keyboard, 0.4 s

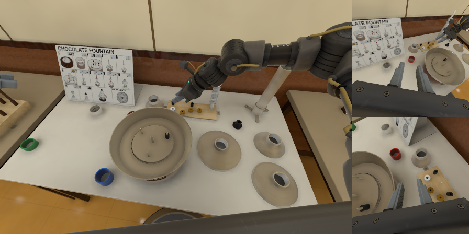R 4 456 472, -58 78 24, 39 0 92, 31. L -449 251 324, 56 57 60, 73 0 -68, 28. Base. Camera 641, 0 78 62, 100 0 0

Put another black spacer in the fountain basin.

R> a1 f58 w76 i1 e23 j2
